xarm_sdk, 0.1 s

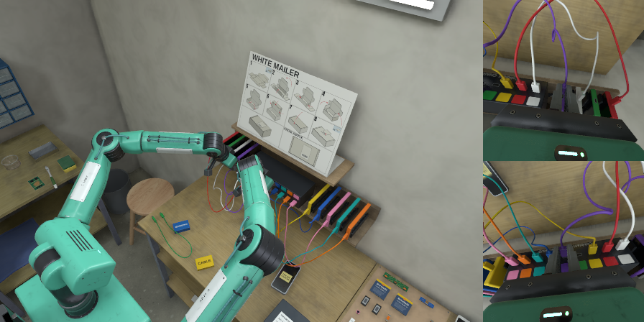R 766 -7 276, 45 1 -89, -1 100 0, 15. L 763 170 279, 47 0 -89, 0 100 0, 7. Base. Camera 72 -541 1256, 52 50 -69, 69 -73 -1
right.set_servo_cartesian([765.8, -7.3, 276.1, 179.9, 26.9, -179.4])
right.set_gripper_position(114)
left.set_servo_cartesian([763.3, 170.5, 279.0, -180.0, 27.7, 179.8])
left.set_gripper_position(52)
base.move(0.0, 0.0, 0.0)

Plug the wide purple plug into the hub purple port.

right.set_servo_cartesian([771.7, -7.5, 276.3, 180.0, 26.9, -179.4])
right.set_gripper_position(0)
left.set_servo_cartesian([763.1, 170.5, 279.2, -180.0, 27.7, 179.8])
left.set_gripper_position(0)
base.move(0.1, 0.0, 0.0)
